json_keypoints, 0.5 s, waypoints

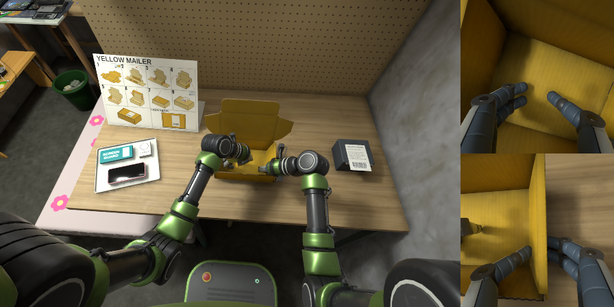R 508 -127 32, 35 9 -93, 6 -100 -7, 17, tips 0 -14 140, 12 20 144, -12 19 144. L 539 9 22, 20 1 -98, 23 -97 3, 29, tips 0 24 146, 12 -23 147, -12 -22 146. Base. Camera 95 4 829, 52 4 -85, 7 -100 0
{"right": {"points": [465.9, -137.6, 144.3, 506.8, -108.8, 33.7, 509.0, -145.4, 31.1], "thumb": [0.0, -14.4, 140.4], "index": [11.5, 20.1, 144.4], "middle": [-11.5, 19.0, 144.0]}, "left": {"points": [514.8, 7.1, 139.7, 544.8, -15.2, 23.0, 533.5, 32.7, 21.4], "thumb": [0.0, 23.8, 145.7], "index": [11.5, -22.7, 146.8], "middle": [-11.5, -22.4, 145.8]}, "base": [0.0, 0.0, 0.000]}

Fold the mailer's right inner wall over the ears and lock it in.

{"right": {"points": [463.8, -144.2, 140.0, 510.6, -122.6, 31.1, 512.3, -144.3, 29.7], "thumb": [0.0, 0.1, 135.5], "index": [11.5, 0.0, 137.4], "middle": [-11.5, 2.0, 138.9]}, "left": {"points": [511.7, 11.1, 120.7, 543.0, -17.5, 4.7, 529.8, 39.6, 1.9], "thumb": [0.0, 23.9, 146.0], "index": [11.5, -21.9, 146.8], "middle": [-11.5, -42.2, 151.8]}}
